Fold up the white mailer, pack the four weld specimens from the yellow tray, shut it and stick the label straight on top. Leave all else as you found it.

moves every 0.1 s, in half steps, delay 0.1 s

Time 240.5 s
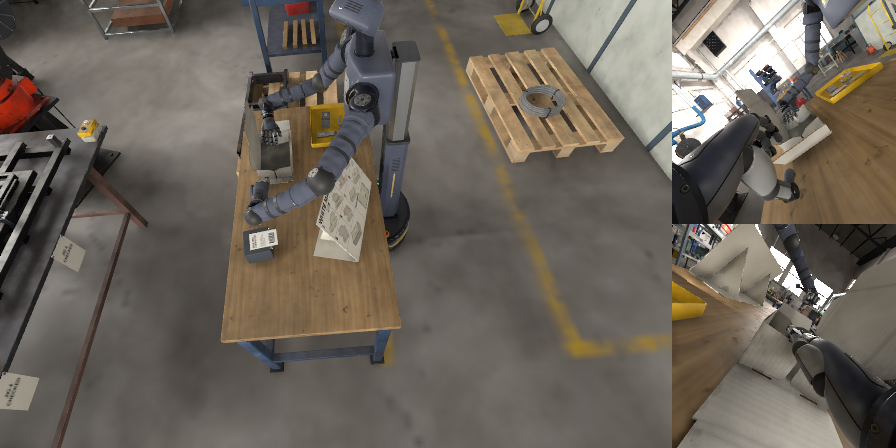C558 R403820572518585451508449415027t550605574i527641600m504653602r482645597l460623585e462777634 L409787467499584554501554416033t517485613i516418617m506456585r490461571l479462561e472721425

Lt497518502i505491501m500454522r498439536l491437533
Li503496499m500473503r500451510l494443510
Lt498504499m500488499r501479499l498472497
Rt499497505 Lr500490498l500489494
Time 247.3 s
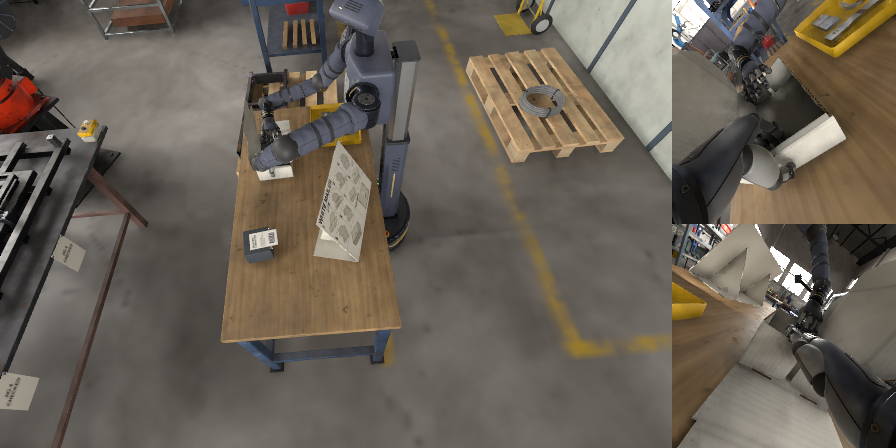C558 R403820572518585451508449415027t551605574i526641600m504653602r482645597l460623585e462777634 L405811516499600504511504401026t515470623i521431625m504428625r488428622l472429609e444710449

L495504493514500499500t501488497i500508498m500503499r500502499l500502500
L494504495516500500500t501487496i500509497m500503499r500502499l500503500
L496502498516500502500t501488496i499510497m500504499r500502500l500503500
L496502498516500502500t501487497
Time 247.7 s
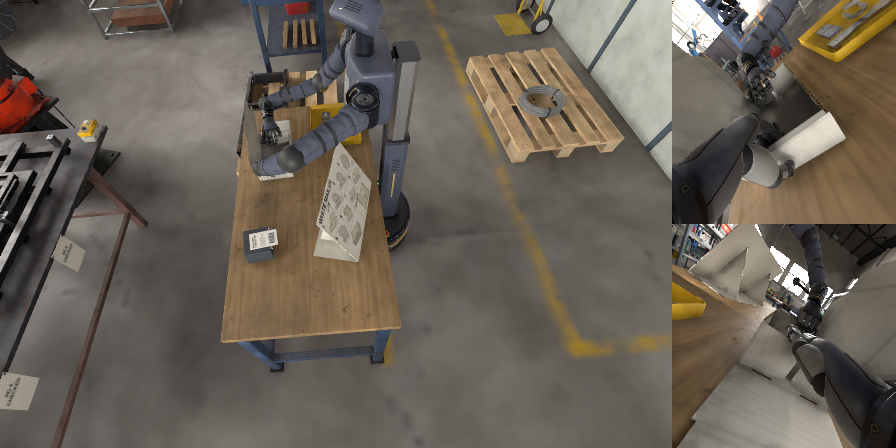C558 R403820572518585451508449415027t551605574i526641600m504653602r482645597l460623585e462777634 L405811515499599513511513401019t515466623i521434624m504431624r488431621l472431609e448715445

L494502497518500502500t502487496i500509498r500501500
L494502497520500502500t502485496i500508498m500502500r500502500l500501500
L496502498522500502500t502484495i500509498m500503500l500502500
L496500500522500500500t502484494i500510497r500502500
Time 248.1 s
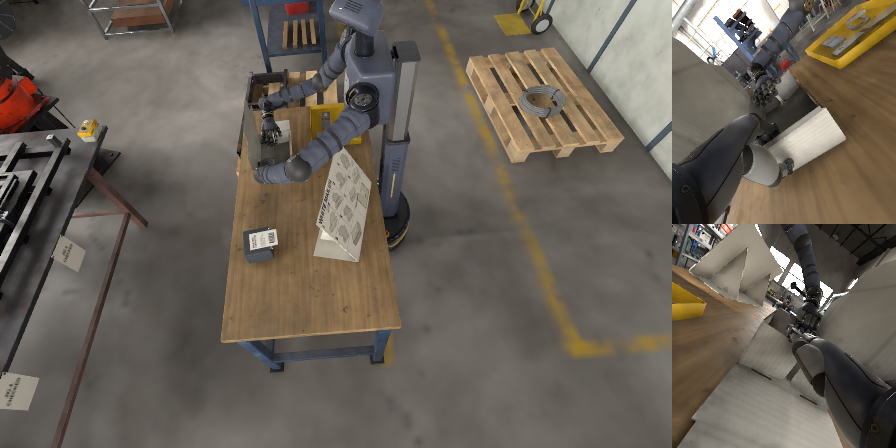C558 R403820572518585451508449415027t551605574i526641600m504653602r482645597l460623585e462777634 L405811514496596528510528404012t515463622i521438624m504435623r488433621l472433609e455725439

L496500500522500500500t502483494i500510497m500503500r500502500l500503500
L496500502524500502500t502482493i499510496m500503499r500503499l500503500
L496502500524500502500t502481492i499510496m500503499
L494500499524500502500t503479491i499510496m500503499r500502500
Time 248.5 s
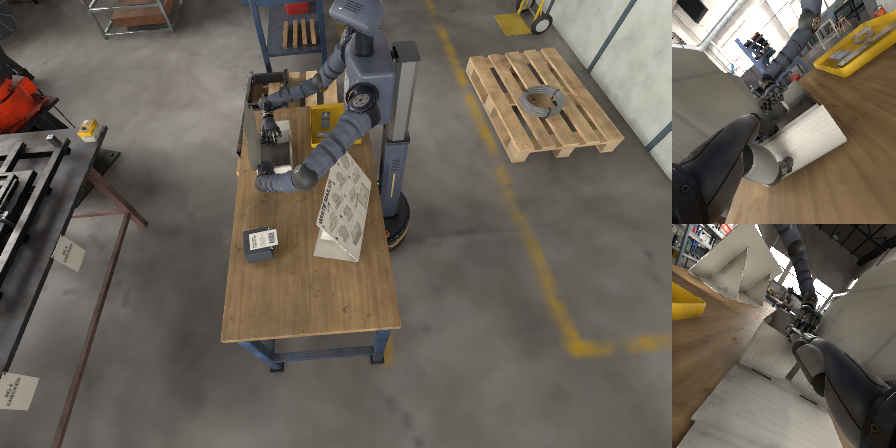C558 R403820572518585451508449415027t552605574i526641600m504653602r482645597l460623585e462777634 L405811513495590543509543410007t515462622i521441623m504439623r488435621l472433610e459732437

L494500499522498502500t503478490i500511496l501505499
Rt498497505 Lt503476490r500501500
Lt503475489r500502500
Lt503474488r500503499l501505499
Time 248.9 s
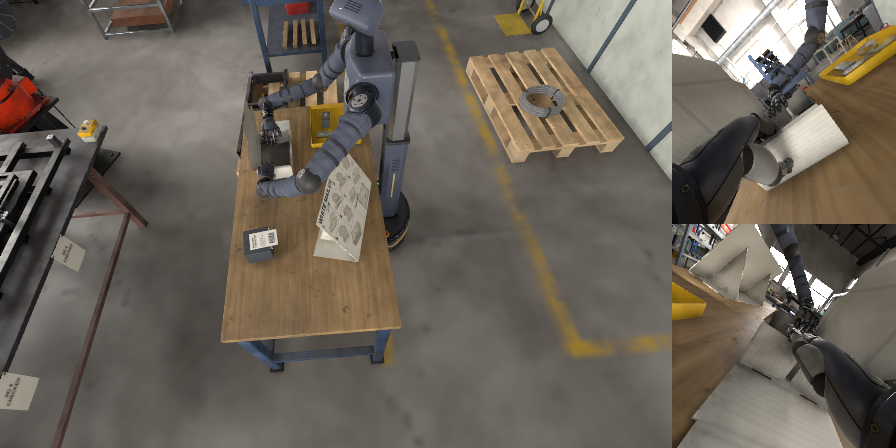C558 R403820572518585451508449415027t551605574i526641600m504653602r482645597l460623585e462777634 L405811513495586550508550414007t515463623i521441623m504440623r488437621l472431609e460735438

Rt499498505 L494500501502498500500t504473487i499512495m500502499
Rt501497505 L494500503488502499500
Rt499498505 L495498508476504498500t504472487i500513495m500503499r500502500l500504500
Rt498497505 L495498510470506497500t504471486i500515494m500505498
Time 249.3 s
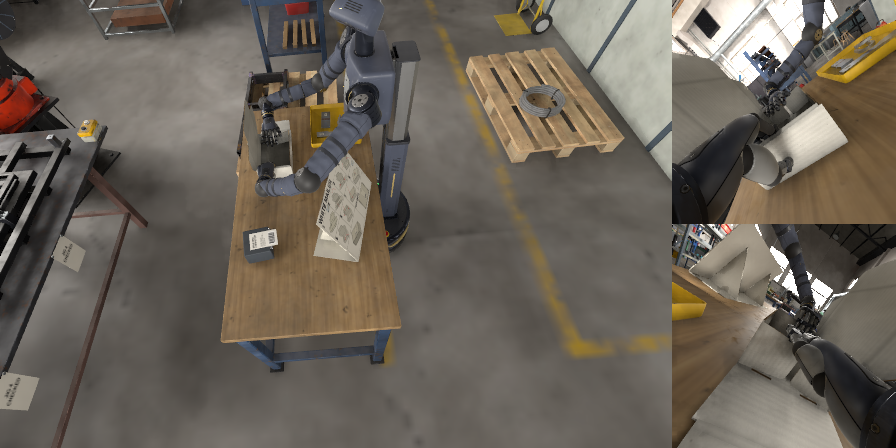C558 R403820572518585451508449415027t551605574i526641600m504653602r482645597l460623585e462777634 L405811513496589545507545411006t515461622i520441623m504440623r488439620l473433609e458733438

Ri500500499l500498502 L495502510466506497500i500517494m500506498r500503500l500502500
Rt497498505 L495502510464506496500t503470485i499518493r500503499
R508520503 L495502508470506497500t503469484i499518493m501506498l500502500
R510476501508500497500i501504495 L495502506484504498500t503467483i498519492m501506498r500503499
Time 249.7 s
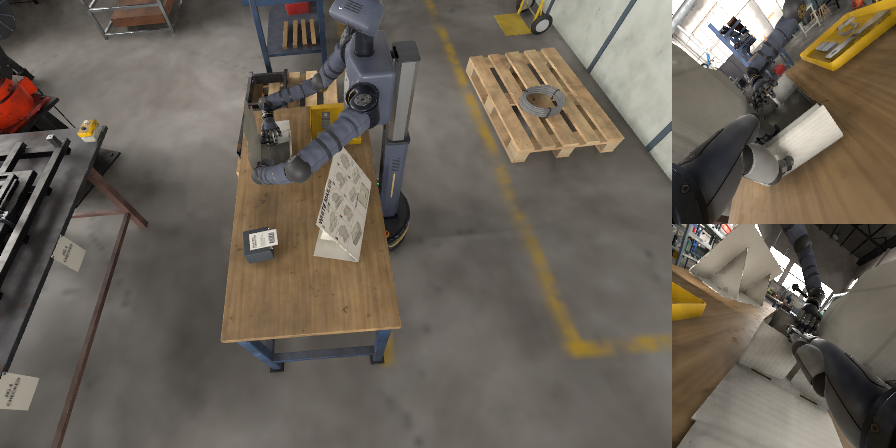C558 R403820572518585451508449414026t551605574i526639602m504653602r482645597l460622586e462777635 L405811513499598519503519402004t516461623i522442624m504442622r488441620l473436609e449718443

R512434497514500501500 L496502504494502499500t503465481i498520492m500506498r500502500
R521408488523502508500t500498502l500501499 Lt503465480i498521491m500507497l500501500
R532412483531502511500t505500497 Lt504464479i498522490m500508497r500503499l500502500
R534424481533502513500t506501496 L504504498
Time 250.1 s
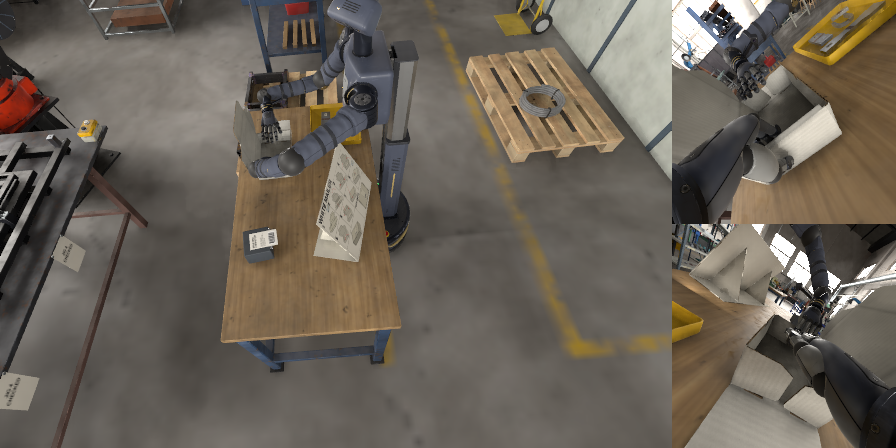C558 R407806571515592464509462408029t550603579i527640601m504653602r482645597l460622586e465775643 L404811514500599514502514401004t516460623i521442624m504442623r488442620l473438609e448717444

R530430483535500514500t505501496l500501499
R530434485535500514500
R528438485531502513500
R523452488525502511500 Lt505464479i501523489m501509496r501503499l500501500
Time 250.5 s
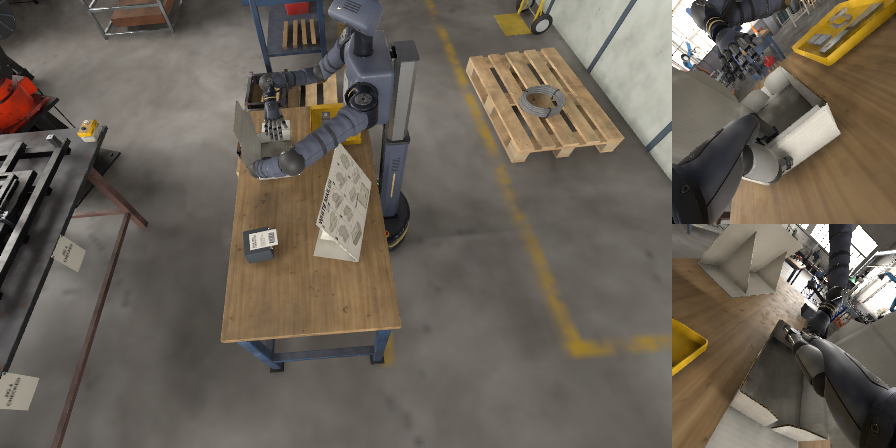C558 R413791569504599489511489401028t555604575i527641601m504653602r482645597l460623585e460770646 L404811514500599514502514401003t515460623i518442624m504442623r487442620l473439609e448717444

R515468491518500506500
R507484495
Lt503464479i497522490l500501500
R500500500500500500500
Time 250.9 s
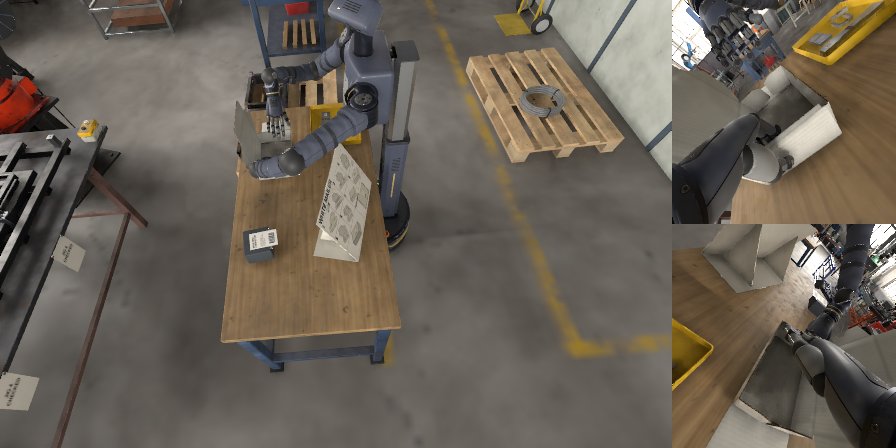C558 R416784567500600500510500401028t555604575i527641601m504653602r482645597l460623585e457767646 L404811514500599514502514401003t517460623i524442624m505442623r488442620l473440609e448717444

hold
R500502500
hold
hold
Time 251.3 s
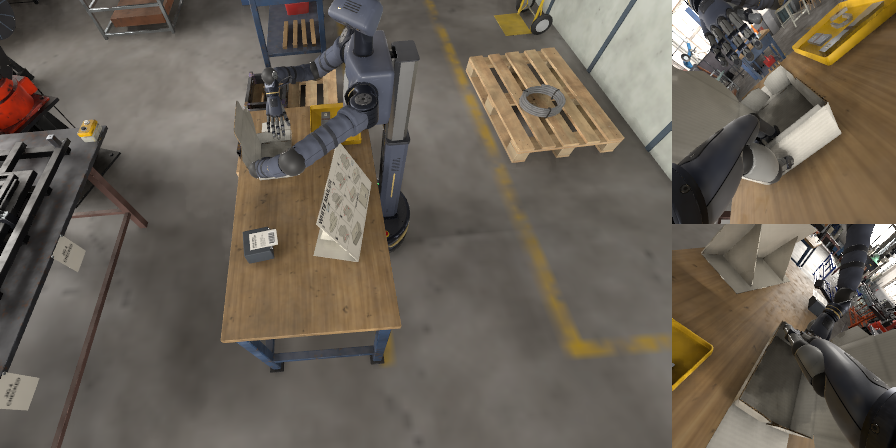C558 R416785567500600500510500401028t555604575i527641601m504653602r482645597l460623585e457768646 L404811514500599514502514401003t516460623i521442624m505442623r488442620l473441609e448717444

R502500502
hold
R502500500
hold
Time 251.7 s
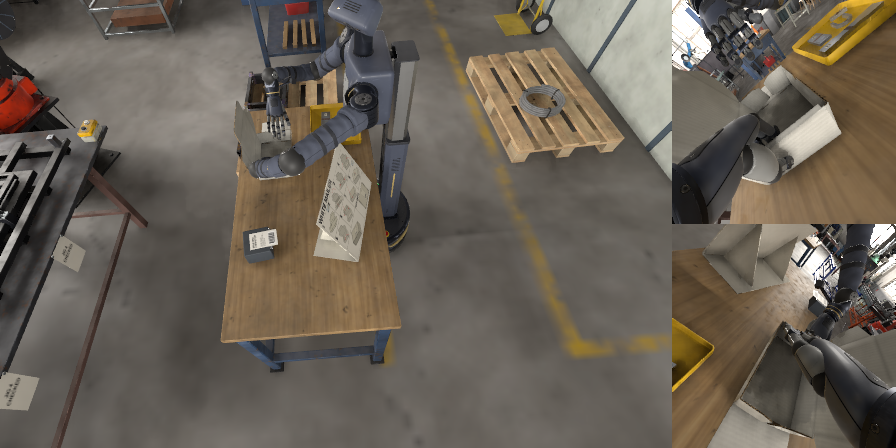C558 R416784568500600500510500401028t555604575i527641601m504653602r482645597l460623585e457768646 L404811514500599514502514401003t516460623i521442624m505442623r488442620l473441609e448717444

Lt502464480r500504499l500501500
hold
Rt502498501i499489509m500495505r500499501
Rt504490509i497442519m500458524r501485513l501495505
Rt499479518i495408493m501406511r504430522l504467519 Lm500509496r501505498l500501500
Rt487471523i495418453m501396464r507397488l513426507
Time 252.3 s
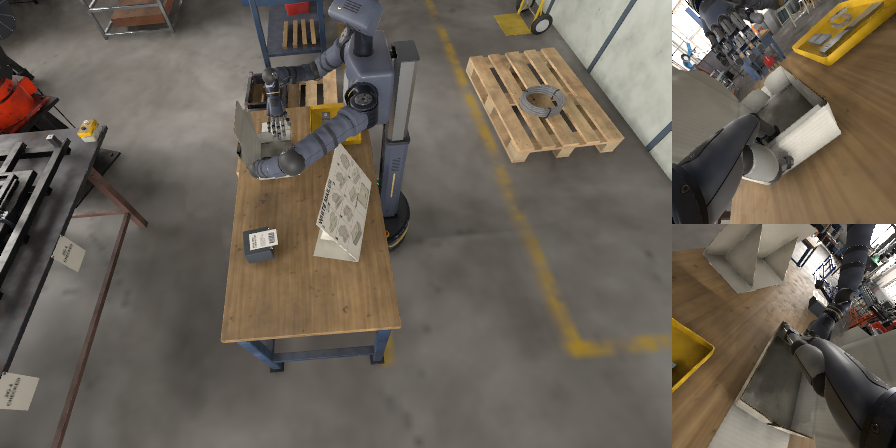C558 R416785568500600500510500401003t557598580i524604622m504628620r483636606l460620588e457768646 L404811514500599514502514401003t515460623i521442625m505442623r488443620l473441609e448717444

Rt476473518i499459446m501432442r507415450l516422470
Rt481482511m500480451r504462442l511451451
Rt490491503l506487464
Rt498495502i500501495l503501487
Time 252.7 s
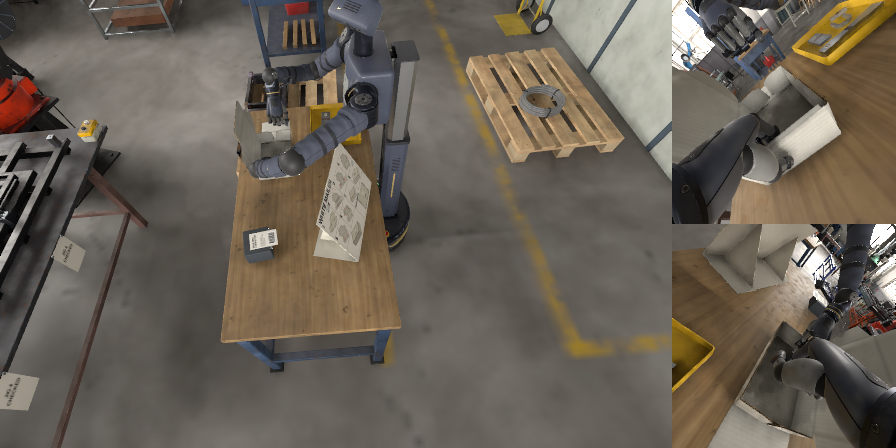C558 R416784568500600500510500401000t537570601i521541568m505540571r490537569l475536569e457768646 L404811514500599514502514401003t515460623i521442625m505442623r488443620l473442609e448717444

R500502498t500498500m500500498r500500497l501501496
R511520469
R523540430t499499499 Lt502465480l500502499
R527546406
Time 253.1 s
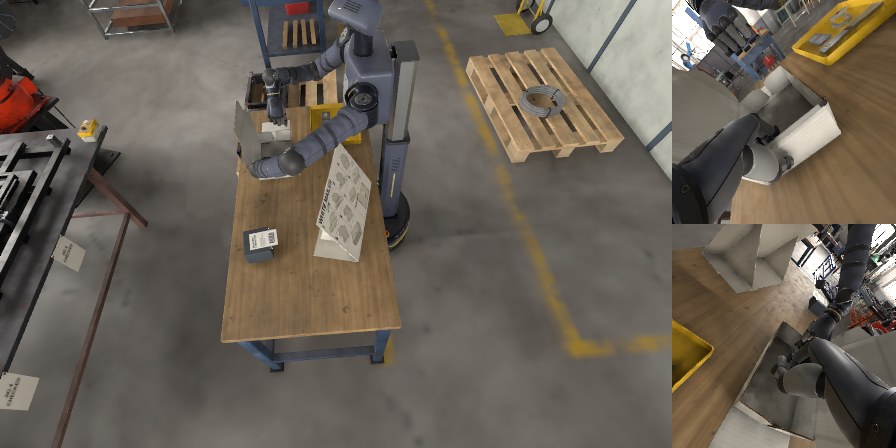C558 R418788563500600500510500401000t535566602i521542563m505540564r490538559l478538555e457770641 L404811514500599514502514401003t515460623i521442624m505442623r488443620l473442609e448717444

R526542400
R522528398
R517514393
R511510391
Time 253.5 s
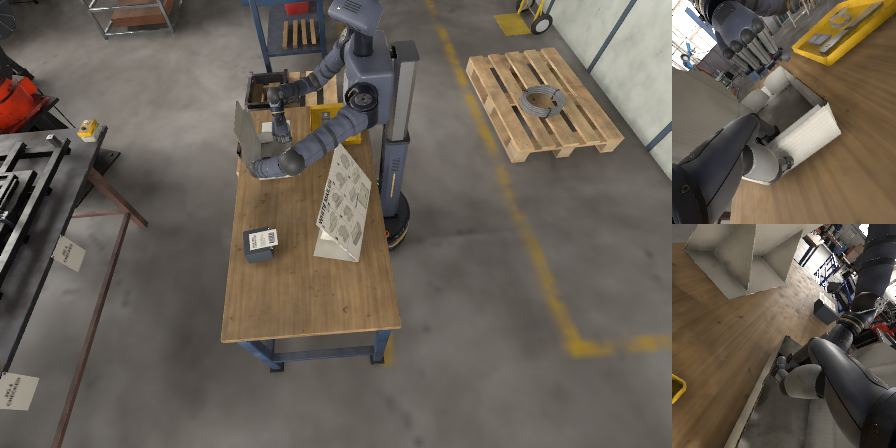C558 R423795541500600501511500401000t534565602i521542563m505540564r490538559l478538555e454774625 L404811514500599514502514401003t515460623i521442624m505442623r488443620l473442608e448717444

R511514395
R510530425 Lm500510495r500505498l501501500
R504546464
R501546492
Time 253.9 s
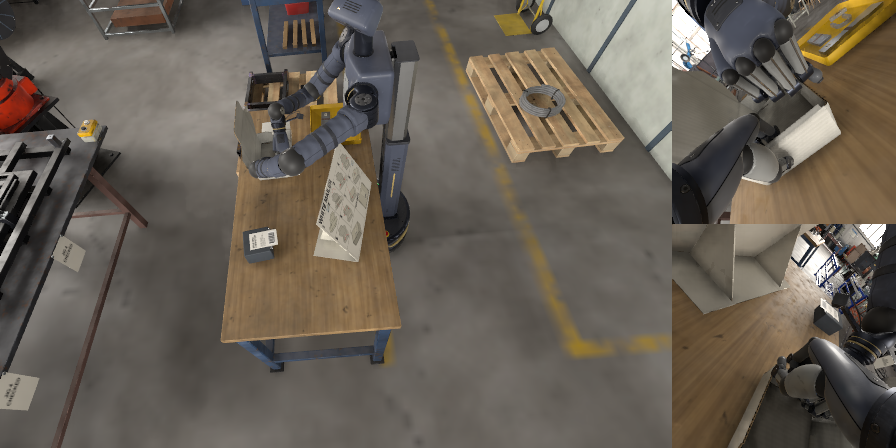C558 R425800521500600501511501401000t534565602i521542563m505540564r490538559l478538555e454776612 L404811514500599514502514401003t515460623i521442625m505442623r488443620l473442609e448717444

R500532504
R497524506
R497522506
R497528508 Lt501465480r501506497l501501500
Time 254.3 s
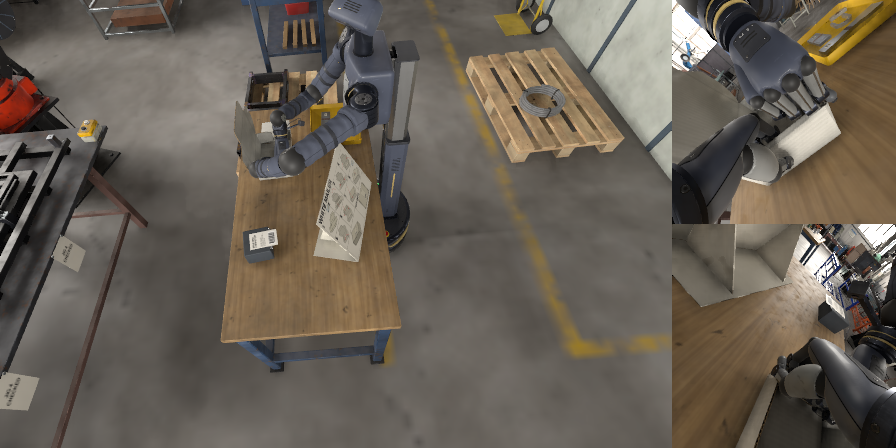C558 R425806521500600500511500401000t535566601i521542563m505540564r490538559l478538555e456777613 L404811514500599514502514401003t515460623i520442624m505442623r488443620l473442609e448717444

R495532510
R495540514t499500502
R494548516t498500502
R494550516506502497500
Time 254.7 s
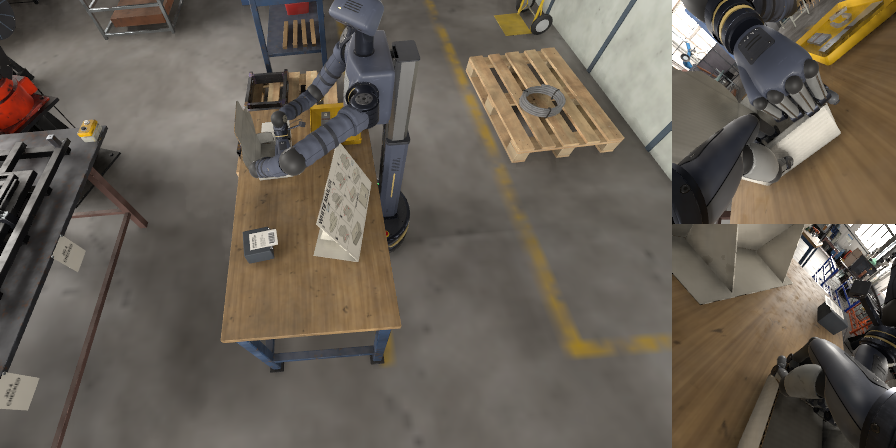C558 R425807521498600497511497401000t535565602i521542563m505540562r490538559l478538555e457777614 L404811514500599514502514401003t515460623i520442625m505442623r488443620l473442609e448717445

hold
Rm501501503
hold
Rt497500499 Lt501467482i499520491
Lt500474488i500516494m500508497r500505498
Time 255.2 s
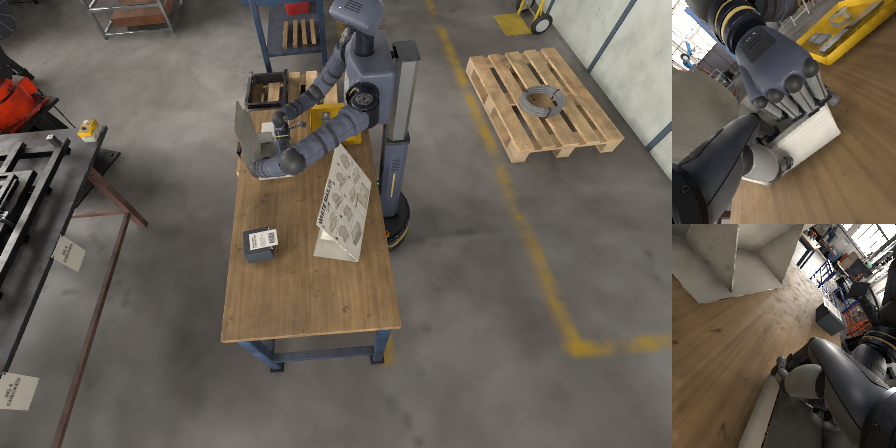C558 R425807521498600495511495401000t535565603i521542563m506540562r490538559l478538555e457778614 L404811514500599514502514401003t515460623i520442625m505442623r488443620l473442609e448717445

Rm500501504 Lt499481493i502512496m500505498r500504498l500501500
Rt498500500 Lt501485494i504511496m500504498
Lt501487495i501507497r501503498
R494548516 Lt501488495i500506498m500503498
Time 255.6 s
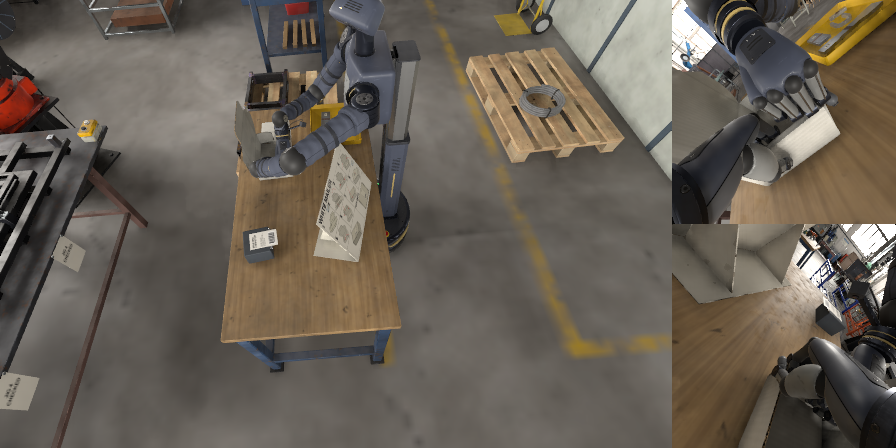C558 R425807521498600495511495401000t534565601i521542563m506540563r490538559l478538555e457778614 L405811514500599514502514401005t514461624i521441625m504442623r487443620l473442609e448717445

Rt498500501 Lt501489496m500502499r501502499
Rm499501504 Lt501490497r500501500
Lt501491497i500506498l499500500
Rt499500501
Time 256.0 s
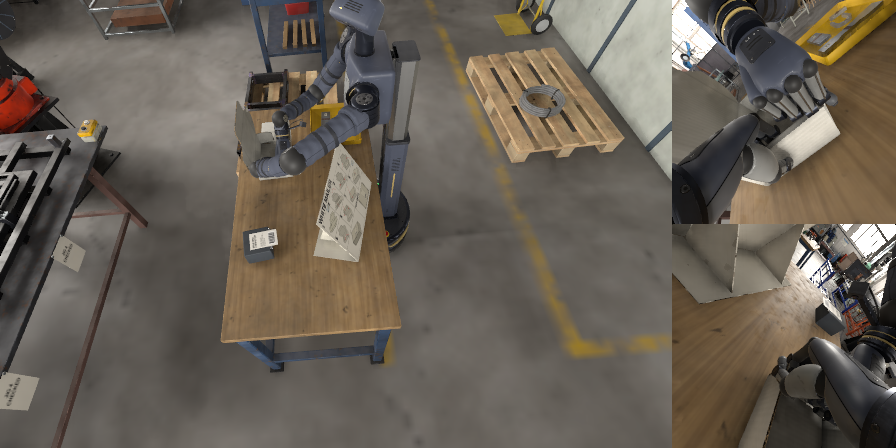C558 R425807521497600495511495401000t534565602i521542563m505540564r490538559l478538555e457778614 L405811514500599514502514401006t514461624i521441625m504441623r488442620l473442609e448717445

Rt500500501 Lm500502499
Rt501500500 Li499505498
Li499506498l501501500
Rt499500499 Lt502484494i499510497m500504498r500502499
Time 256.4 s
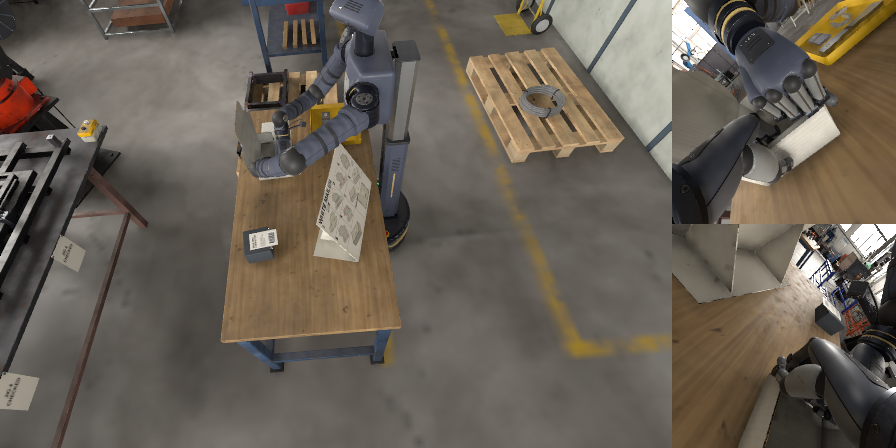C558 R425807521498600495510495401000t535565602i521542563m505540564r490538559l478538555e457778614 L405811514500599514502514401006t514461624i522441625m504441623r488442620l472442609e448717444

Rt499500500m501502503 Li500509497
Lt501493498i500504499m500502499r500501500
Rt499500500 Lt500501500i500499500m500499500r500499500l499500500
Rt498500500 Lt500502500i500498500m500498500r500498500l499498500
Lt500503500i500497500m500497500r500497500l500497500
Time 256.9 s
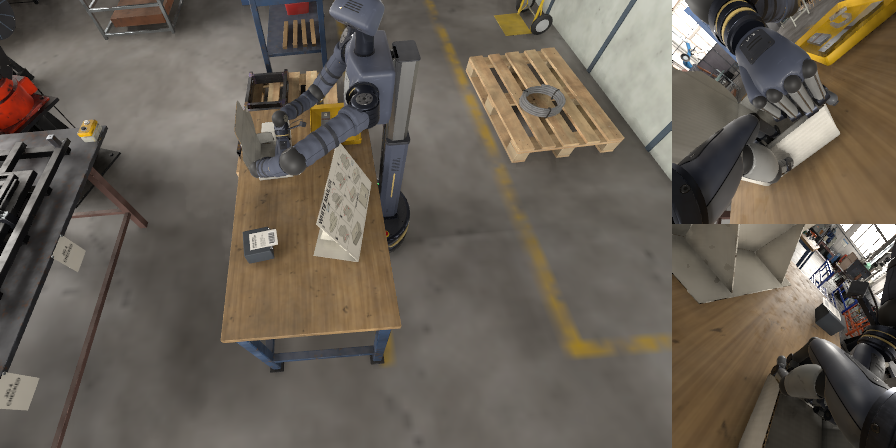C558 R425807521497600495511495401000t535565601i521542563m506540564r490538559l478538555e457778614 L405811514500599514502514401008t514463624i521440625m504441623r488442620l472442610e448717444

Rm500501503 Ll500497500
Rt498500501 Lm500499500r500499500
Lt501503500i500501500m500501501r500499500l500495500
Rt499500500 Lt501505500i500499500m500499501r500497501l500494500
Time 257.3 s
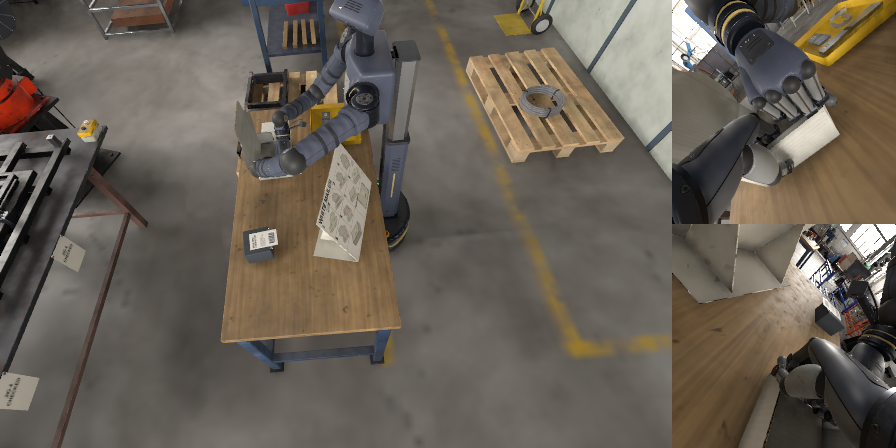C558 R425807521497600495511495401000t534565602i521542563m506540564r490538559l478538555e457778614 L405811514500599514502514401012t514465624i521438625m504438623r488439620l472439610e448717444

Rt500500499 Lt501506500i500497500m500497501r500495501l500494500
Lm500496501
Lt500503501
Lt500503501i500497500m500497501r500497500l500498500
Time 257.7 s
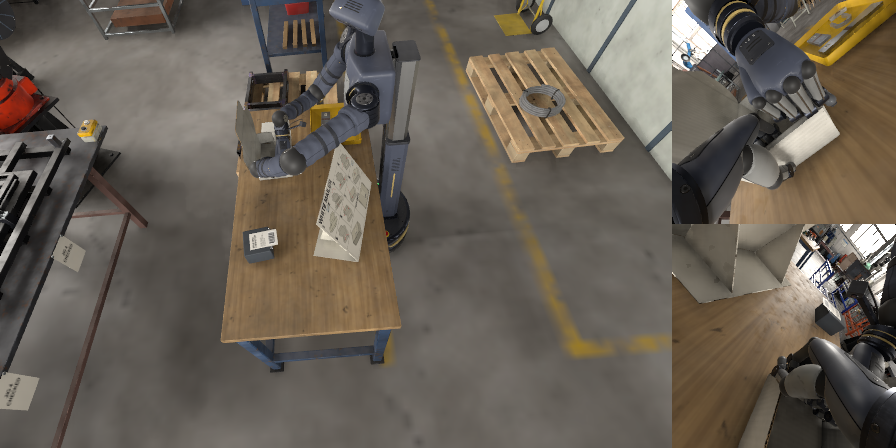C558 R425807521497600495511495401000t534565601i521542563m506540564r490538559l478538555e457778614 L405811514500599514502514401021t515471624i521435625m504435625r488434621l472432610e448717444

Lt500504500i500497500m500497500r500497500l500497500
hold
hold
hold
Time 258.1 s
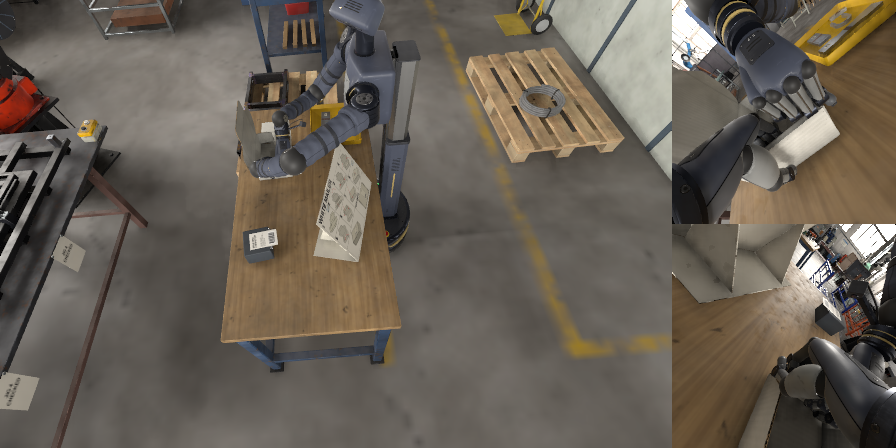C558 R425807521497600495511495401000t534565601i521542563m506540564r490538559l478538555e457778614 L405811514500599514502514401028t515475624i521432625m504432625r488431622l472429610e448717444

R495528512
R495504510e495498491
R493466513e486490495
R492424521 L498498500t500503500i500497500m500497500r500497500l500497500
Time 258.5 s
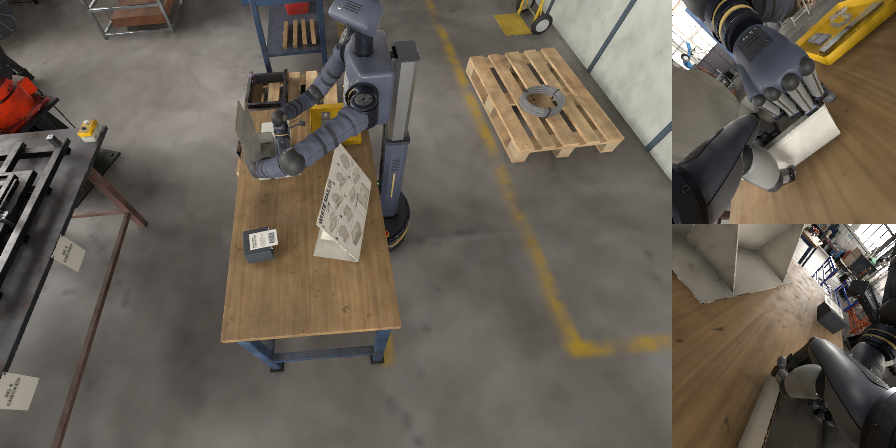C558 R425805523500600499510499401000t534565601i521542563m506541567r490538559l478538555e456777614 L404811514500599514502514401028t515475624i521432625m504432625r488431622l472429610e448717444

R489418549m500499498 L502460500m500496500
R484444583m500499497 L502416500i500497500r500497500
R480466600 L500394502t500504500i500496500m500496500r500496500l500496500
R475476606 L502398504r500497500e522444480
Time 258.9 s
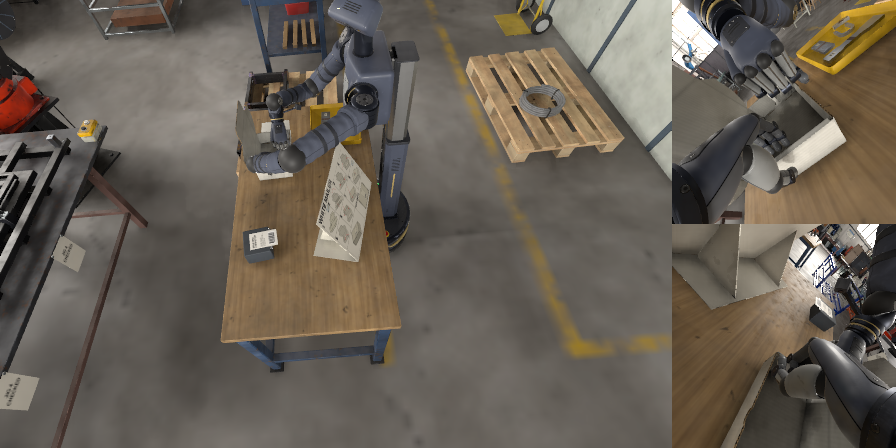C558 R421791539500600500510500400000t534565601i521542563m506541564r490538559l478538555e453773625 L404796514500599514502514401035t514478624i521428625m504428625r488428622l472426610e451706442

R475482608 L503436528494496499500t501511500i500490500m500490500r500490500l500489500e504460500
R473482606 L506480559486492499500t501503500i500498500m500496500r500498500l500490500e475464534
R467486605498502500500 L510502579482490498500t500509500i500491500m500491500r500491500l500492499e453458564
R461494605494506499500 L510506581482490498500t500514500i500486500m500486500r500486500l501492498e452450578
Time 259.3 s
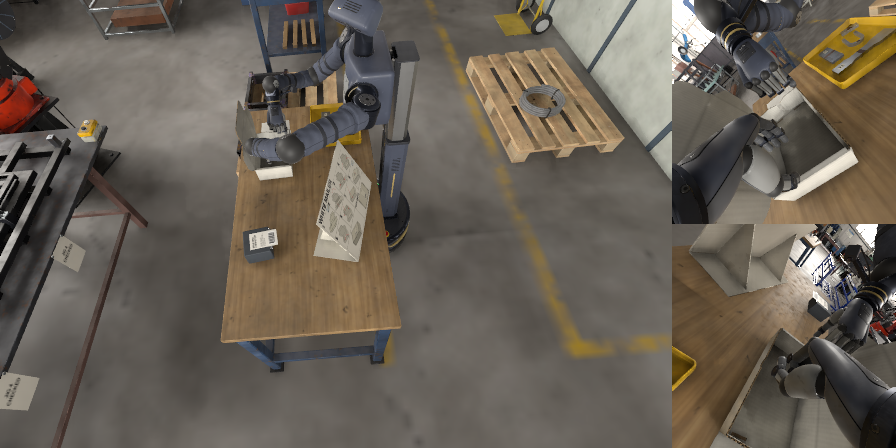C558 R415787562500600499509499400000t534565601i521542563m506540564r490538559l478538555e456769642 L406788524500600505507505400050t515485624i521422625m504420625r487421622l472415610e447697448

R453500604490508499500 L507504553488494499500t500522500i500477500m500479500r500481500l500487496
R448504599486510499500 L504500519t500522499i500481499m501478500r500478500l500485494
R444508593486512499500 Ll500489495
R445508589486514499500 Li500494499l500494496
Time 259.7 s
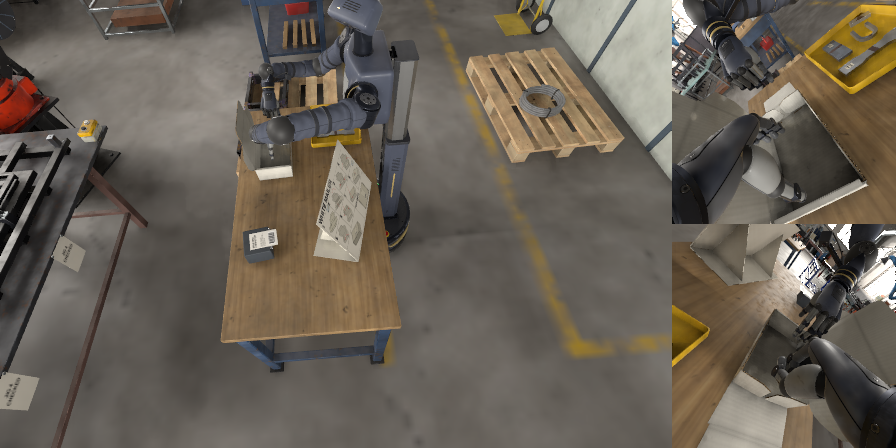C558 R404787584500599489502489401000t534565601i521542563m506540564r490538559l478538555e463766654 L407788531500600500510500400096t515511623i521398625m504395625r487396622l473401605e443692455

R457506572488510499500 Lm500498500l499495497
R473504548492506499500
R488504521
R498502504
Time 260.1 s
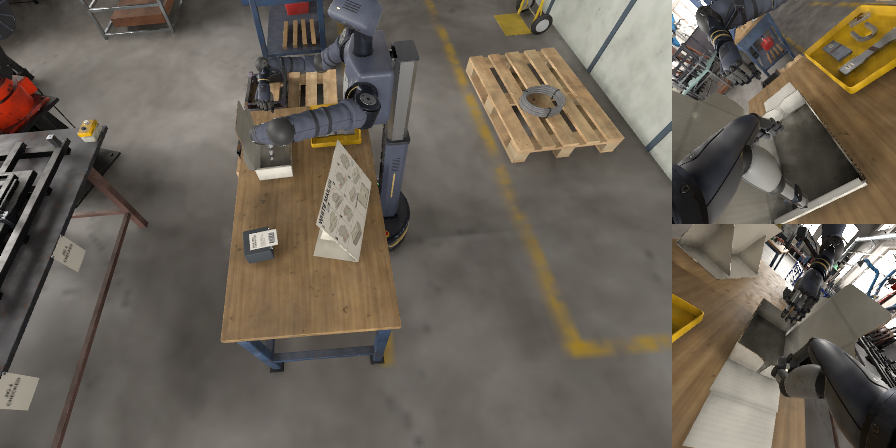C558 R398788595500598482496482402000t534565601i521542563m506540564r490538559l478538555e465765658 L407788531500600500510500400096t515512623i522394624m504393625r487394622l473399604e443693455

hold
hold
hold
hold
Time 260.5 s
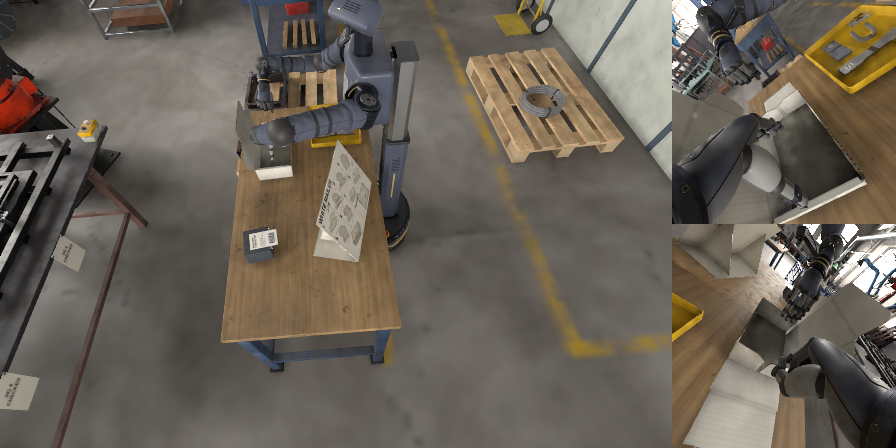C558 R398788595500598483496483402000t534565601i521542563m506540564r490538559l478538555e465765658 L407788530500600500510500400096t515512623i522394624m504393625r487394622l473399604e443693455

hold
L504500498
L506498499
hold
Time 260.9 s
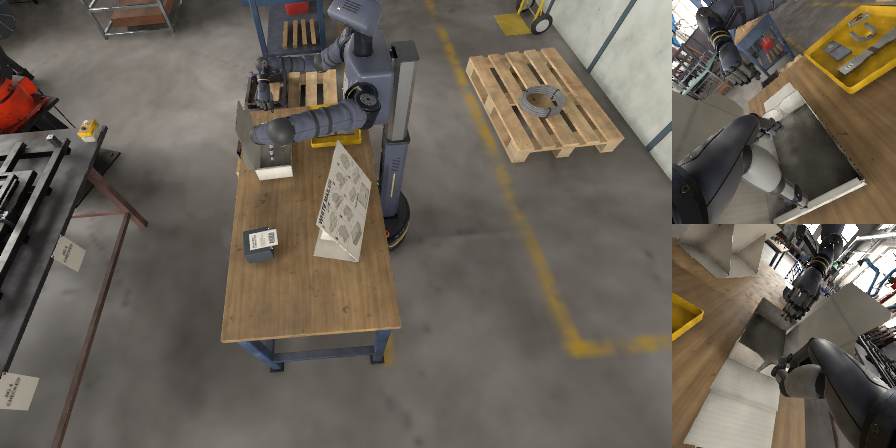C558 R398788595500598483496483402000t534565601i521542563m506540564r490538559l478538555e465765658 L407788530500600500510500400096t515512623i522394624m504393625r487394622l473399604e443692455

hold
hold
Rt500498504i500497507
Rt499482516i500495531m500500502
R500500500t490453525i499519557m500501505r500500501l500500501
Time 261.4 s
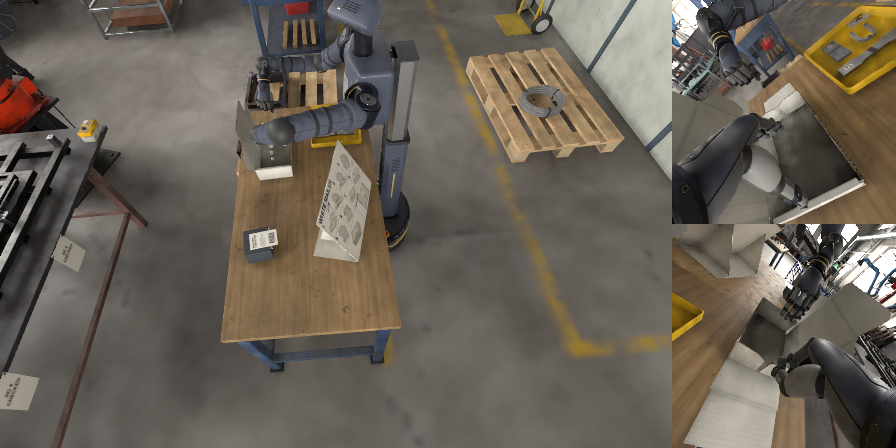C558 R398788595500598483496483402000t535560607i521537572m506540564r490538559l478538555e465765658 L407788530500600500510500400096t515512623i522394624m504393625r487394622l473399604e443692455

Rt484440519i496559555m501501507r500502505l501500502
Rt485445506i498563532m500503508r500501505l501501504
Rt488465497i495547502m500502505
Rt493482496m500502503r500500502l500501503
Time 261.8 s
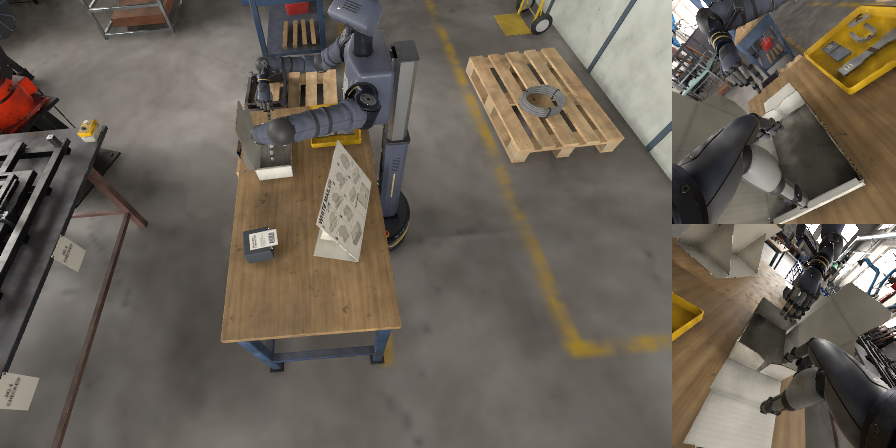C558 R398788595500598483496483402059t519495625i518596627m506543573r490539564l479539558e464765657 L408788530500600500510500400096t515512623i522394624m504393625r487394622l473399604e443692455

Rt496493498r500501501
hold
Rr500501501
Lt509495502i500496498m500499500
Lt538472501i501485493m500490498r500495498l499496498
